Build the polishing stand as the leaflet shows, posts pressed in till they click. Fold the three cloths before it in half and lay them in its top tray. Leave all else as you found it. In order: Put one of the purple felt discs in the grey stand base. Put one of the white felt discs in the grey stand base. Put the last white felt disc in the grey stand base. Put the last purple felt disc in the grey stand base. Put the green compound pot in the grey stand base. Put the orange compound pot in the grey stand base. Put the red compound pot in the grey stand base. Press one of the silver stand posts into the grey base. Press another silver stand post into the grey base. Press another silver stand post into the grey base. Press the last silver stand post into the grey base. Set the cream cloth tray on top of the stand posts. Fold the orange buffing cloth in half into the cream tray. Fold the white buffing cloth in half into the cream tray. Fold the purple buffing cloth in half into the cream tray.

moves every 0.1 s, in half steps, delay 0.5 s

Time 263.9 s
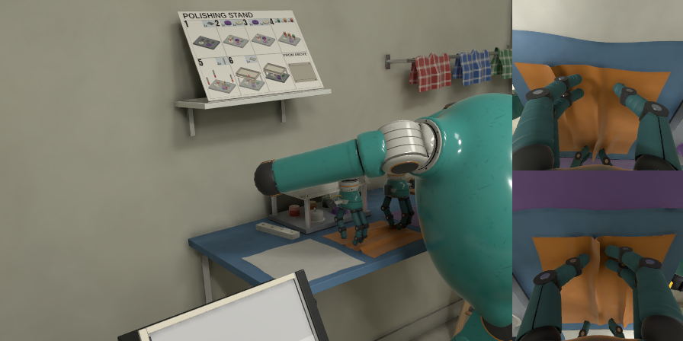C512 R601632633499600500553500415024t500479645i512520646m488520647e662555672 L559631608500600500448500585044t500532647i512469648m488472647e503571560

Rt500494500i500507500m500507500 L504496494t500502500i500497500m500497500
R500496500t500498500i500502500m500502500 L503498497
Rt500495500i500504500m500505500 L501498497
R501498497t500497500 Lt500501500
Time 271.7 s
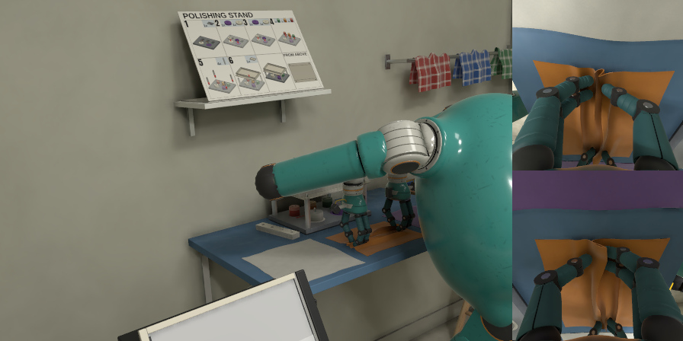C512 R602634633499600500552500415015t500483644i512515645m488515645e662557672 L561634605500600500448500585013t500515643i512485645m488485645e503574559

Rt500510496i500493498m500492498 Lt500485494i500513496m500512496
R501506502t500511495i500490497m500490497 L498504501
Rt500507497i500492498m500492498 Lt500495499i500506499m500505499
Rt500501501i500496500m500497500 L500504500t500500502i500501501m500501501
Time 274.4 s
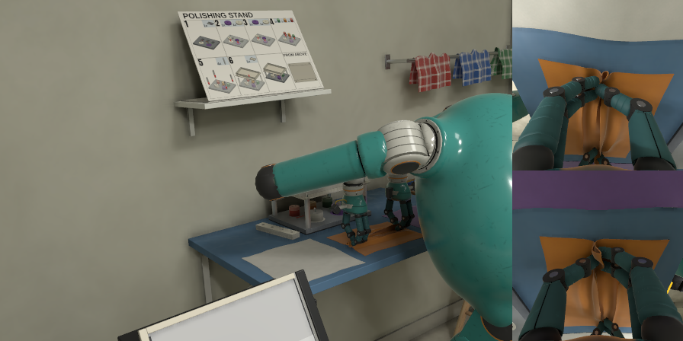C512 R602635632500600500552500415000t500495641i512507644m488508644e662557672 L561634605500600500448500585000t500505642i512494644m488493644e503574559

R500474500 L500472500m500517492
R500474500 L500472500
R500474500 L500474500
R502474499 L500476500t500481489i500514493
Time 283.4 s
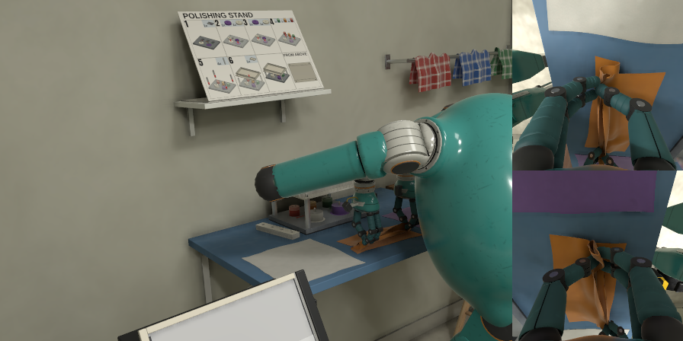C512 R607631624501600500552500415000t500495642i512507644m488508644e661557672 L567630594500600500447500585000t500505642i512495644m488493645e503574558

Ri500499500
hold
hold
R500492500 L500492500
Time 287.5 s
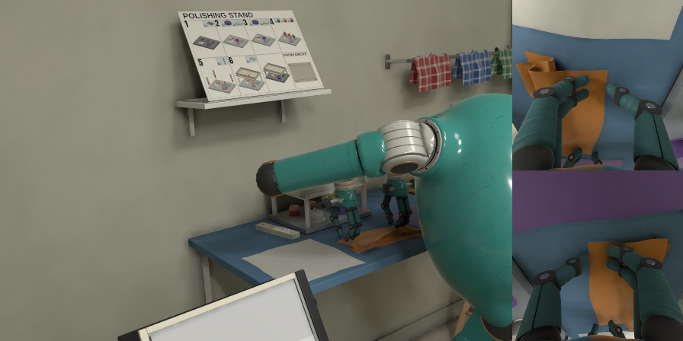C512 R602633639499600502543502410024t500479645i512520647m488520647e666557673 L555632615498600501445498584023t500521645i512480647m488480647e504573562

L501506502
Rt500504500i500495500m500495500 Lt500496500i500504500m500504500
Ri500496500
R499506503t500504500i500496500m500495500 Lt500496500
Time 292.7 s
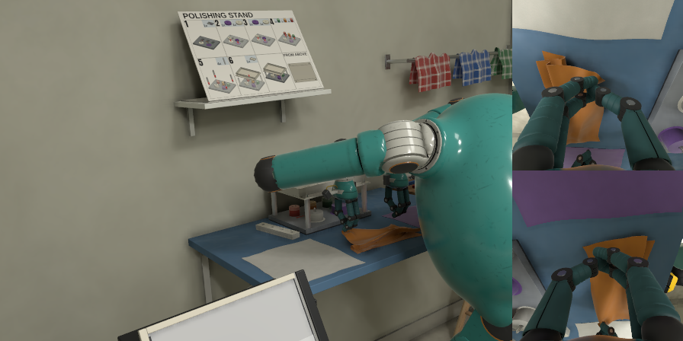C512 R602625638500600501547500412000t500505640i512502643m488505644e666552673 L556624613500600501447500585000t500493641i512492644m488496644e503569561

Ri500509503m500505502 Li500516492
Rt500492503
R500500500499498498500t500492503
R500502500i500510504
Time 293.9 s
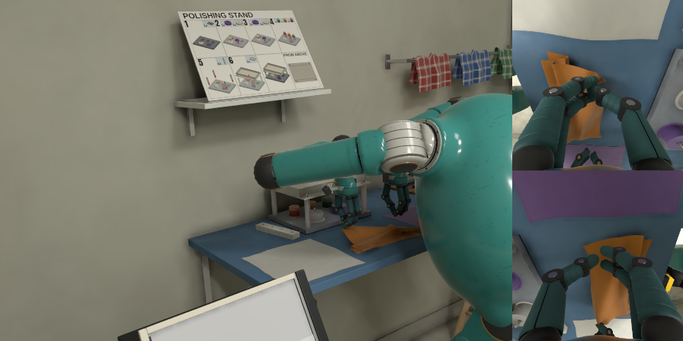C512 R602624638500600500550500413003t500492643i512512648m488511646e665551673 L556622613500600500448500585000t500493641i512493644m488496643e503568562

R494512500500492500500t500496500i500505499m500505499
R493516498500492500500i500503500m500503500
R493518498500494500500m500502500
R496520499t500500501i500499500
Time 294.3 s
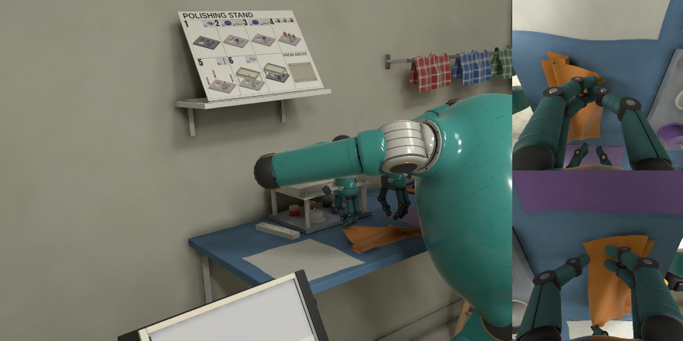C512 R600626637500600499556499417021t500480645i512519648m488518647e664552673 L556622613500600500448500585000t500493641i512493644m488496643e503568562

R500522500i500499500
R500518500
R500510500
hold
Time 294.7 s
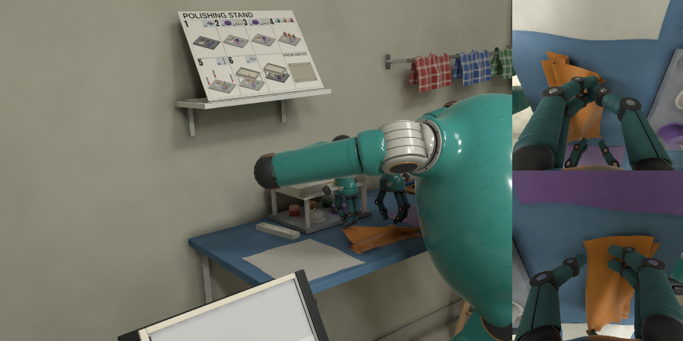C512 R598629637501600499561499421030t500476645i512523647m488523647e662554672 L556622613500600500448500585000t500493641i512493644m488496643e503568562

hold
R500500500
R500502500
R500504500
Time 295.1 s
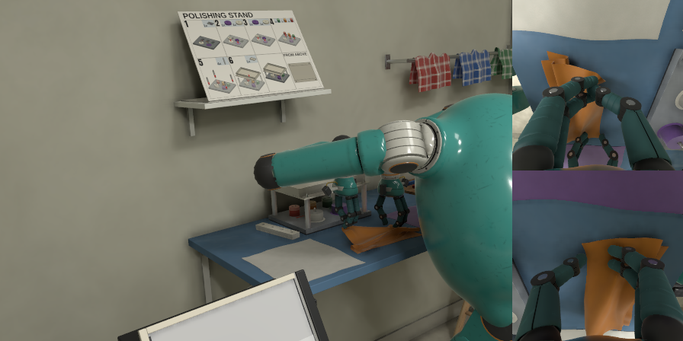C512 R598633637501600500561499421030t500476646i512523647m488523647e661557672 L556622613500600500448500585000t500493641i512493644m488496643e503568562

R500506500
R500506500
R500506500
R500508500
hold
R500506500t500503500i500498500m500498500 L500500500
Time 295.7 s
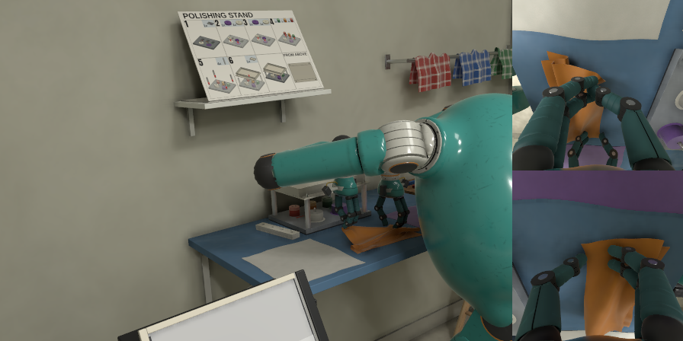C512 R598633637501600500561499421030t500476646i512523647m488523647e661557672 L556622613500600500448500585000t500493641i512493644m488496643e503568562

Rt500506500i500495500m500495500
hold
Rt500507500m500494500
R500504500t500507499i500499500m500495500
Rt500507499m500495500
Rt500507500m500494500
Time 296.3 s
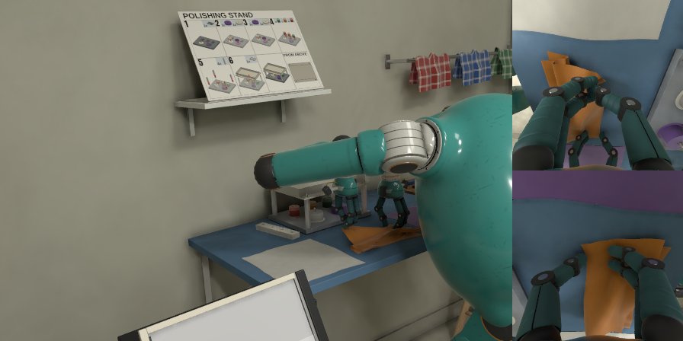C512 R598634637501600500561499421030t500476646i512523647m488523647e661558672 L556622613500600500448500585000t500493641i512493644m488496643e503568562

Rt500506500m500494500
R498506501t500505500
Rt500506499m500499499
R499506503t500506499
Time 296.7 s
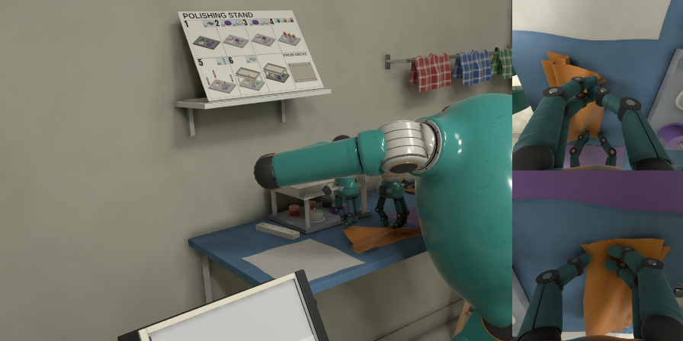C512 R598634637501600500561499421020t500483646i512522647m488517647e661558672 L556622613500600500448500585000t500493641i512493644m488496643e503568562

Rt500506500
R500504500t500506500
Rt500506500
Rt500503498i500497499
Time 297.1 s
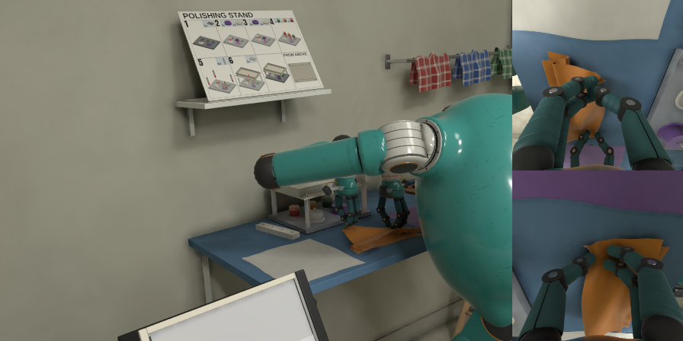C512 R598634637501600499561499421013t500489646i512522647m488515648e661558672 L556622613500600500448500585000t500493641i512493644m488496643e503568562

R501506497t500507497i500494499m500495499
Rt500510495i500491498m500492498
Rt500510495m500492497
R501506502i500492498
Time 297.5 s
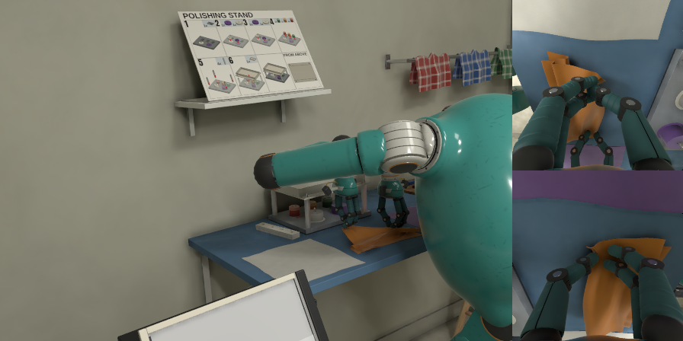C512 R598634637500600500561499421009t500493647i512523647m488515647e661558672 L556622613500600500448500585000t500493641i512493644m488496643e503568562

Rm500494498
hold
Rt500505498
hold
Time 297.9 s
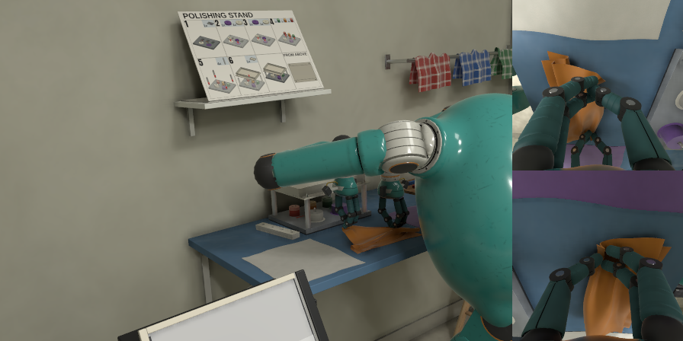C512 R598634637501600500561499421000t500500644i512519646m488512646e661558672 L556622613500600500448500585000t500493641i512493644m488496643e503568562

hold
R501506502
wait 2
R501502502
R501496502500502500500
R503488501 L499498498
R503480501501504502500t500505498i500496499m500494498 L499496498
R502474499501506502500 L499494498
R504470499500506500500i500496499m500496499 L499494498501500497500
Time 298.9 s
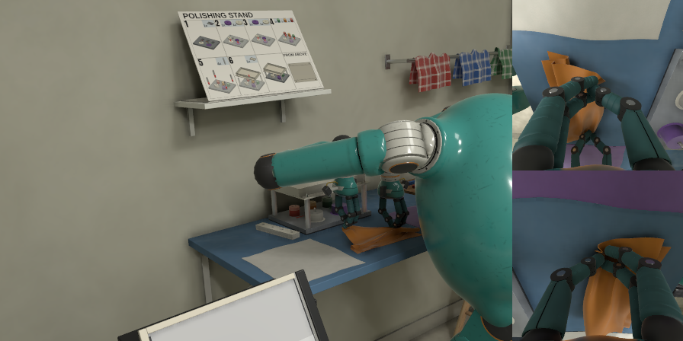C512 R598634637501600499561499421000t500501643i512518646m488511646e661558672 L556622613500600500448500585000t500493641i512493644m488496643e503568562

R504466499502504499500 L499492498
R502468499502504499500t500504498i500495499 L501488496
R502468499503504501500m500495498 L501482496501500502500
R504468499503504501500 L501478496503500503500
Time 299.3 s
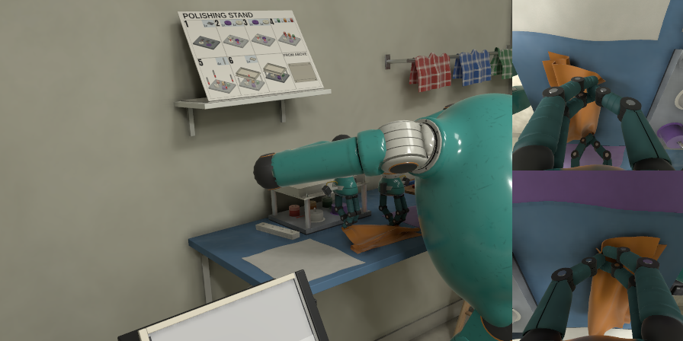C512 R598631637500600500559500419000t500503643i512515645m488508645e662557672 L556622612500600500448500585000t500493641i512493644m488496643e502567562

R503468497503504503500 L501476496505500502500
R503468497505502502500t500505498 L500474494505500502500
R503468497505502502500 L500472494505500502500
R503468497505502502500 L502470493505500502500
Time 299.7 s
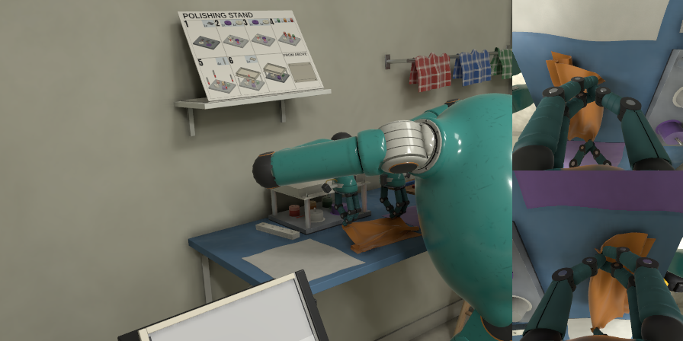C512 R599624637500600501556501417000t500503643i512515646m488508646e663553672 L556619612501600500448500585000t500493641i512493644m488496643e502566561

R503468497505502502500i500495498 L502470493503500503500
R503472497503502503500 L501472496503500503500
R502476499503502503500 L501476496503500503500
R502480499503502501500 L501482496503500501500
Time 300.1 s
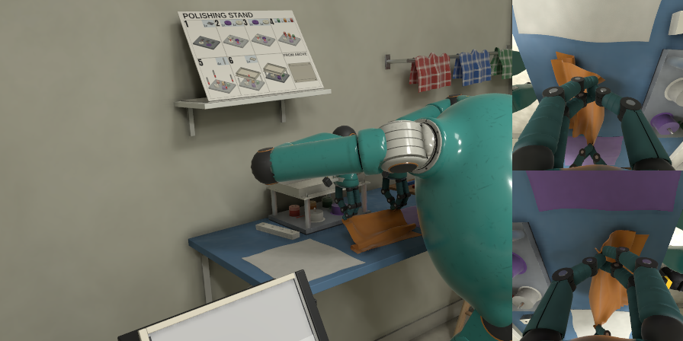C512 R600617636498600504554504416000t500503643i512515646m488508645e663548673 L556614611498600504448496585000t500493641i512493644m488496643e501564560

R502486499 L499488498503500501500
R502492499 L499492498
R500496500503500501500m500494498
hold
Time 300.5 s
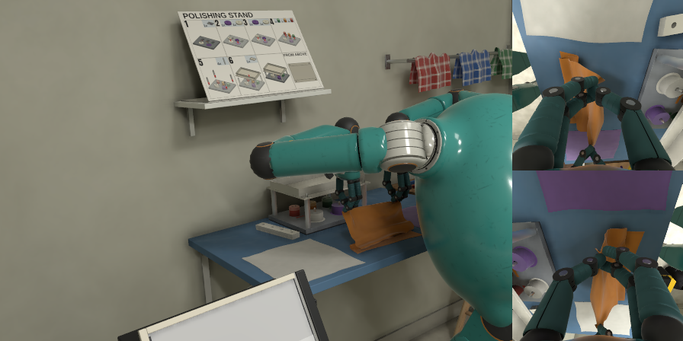C512 R600610636495600507553509415000t500503643i512515646m488508645e664544672 L556608610496600507448492585000t500493641i512493644m488497643e501560560

R500500500500500500500
Lm500513493
hold
hold
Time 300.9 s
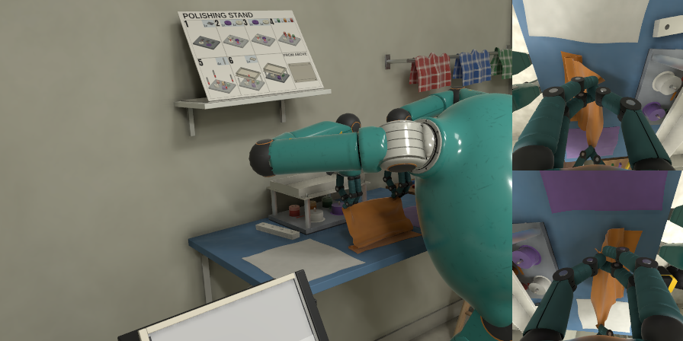C512 R601608636495600508552510415000t500503643i512515646m488508646e665542672 L556605609495599509448490585000t500493641i512493644m488497643e500558560

hold
R500494500 L500494500
R500486500503500501500 L500486500503500501500
R499472498505500502500 L500474500506500504500
R499462496508500504500e499468496 L499464498506500506500
R499454496508500506500 L499454498508500506500
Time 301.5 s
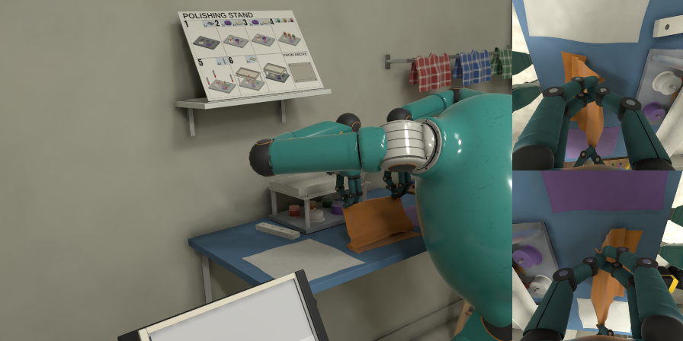C512 R600607636495599509552510415000t500503643i512515646m488508646e664542672 L556605609495600509448490585000t500493641i512493644m488497643e500558560

R497448497508500506500 L499448498508500506500
R496446499510500505500 L498448501508500506500
R496444501510500505500 L497446503511500507500e500458500
R495446504511500507500 L496446506513500508500e501448496
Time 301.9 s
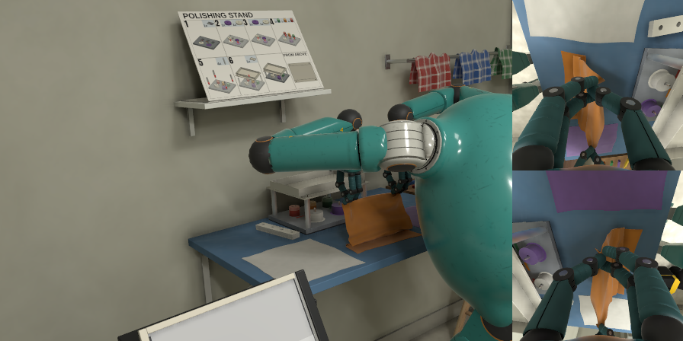C512 R600603635493599511552513415000t500503643i512515646m488508646e664540672 L556601609493599511448487584000t500493641i512493644m488497643e500556560

R494444506513500508500 L496446508513500508500e502442493
R492446509516500509500 L493446511514500510500e502450495
R491448511517500511500 L491448511516500509500
R490448514518500511500 L490448514518500511500
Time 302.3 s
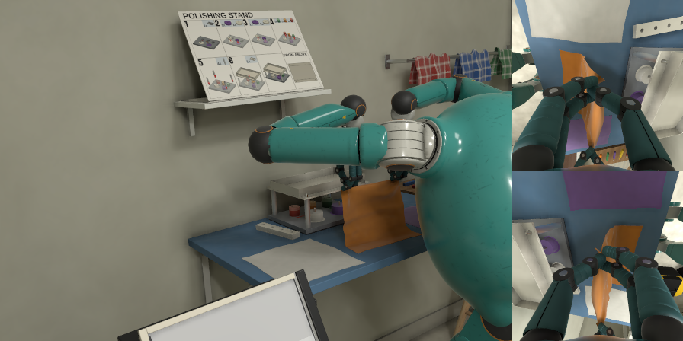C512 R599592635489598518551521417000t500503643i512515646m488508646e664532671 L556590609489598518449479583000t500493641i512493644m488497643e500550561

R491448516518500511500 L491448516518500511500
R489450518518500511500 L489450518517500511500e507464496
R488450521518500511500 L486450522517500511500e506454485
R484452522519500513500 L485452524519500513500e504464488
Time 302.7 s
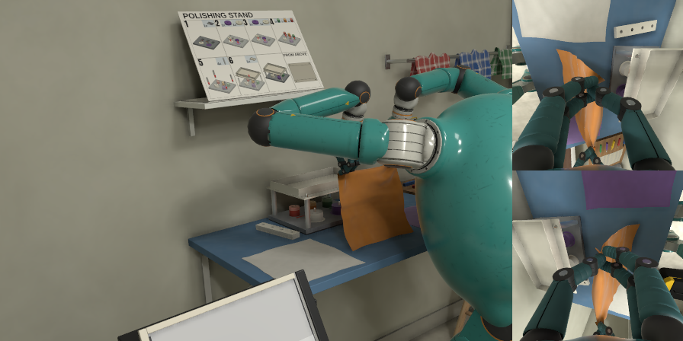C512 R598580637483594528549533420000t500503643i512515646m488508646e664525669 L555578611482594528451467580000t500493641i512493644m488497643e501539560

R483456525520500514500 L485456524522500514500e504476492
R482458527522500514500 L484458527523500513500
R482458529523500513500 L483458531524500515500
R481464530523500513500 L481464532523500513500
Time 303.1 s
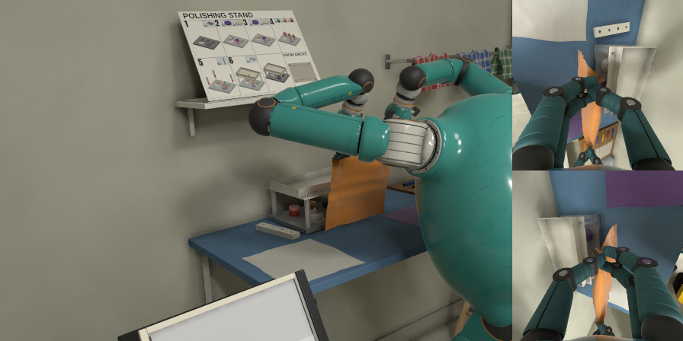C512 R595569641475588540546547425000t500503643i512515646m488508646e665519667 L552567615475588540454453575000t500493641i512493644m488497643e502532559

R481464530522500514500 L481464530522500514500
R483470525519500513500e507486496 L483470525518500511500
R488476521516500509500 L488476521516500509500
R492484513511500507500 L493484515511500507500
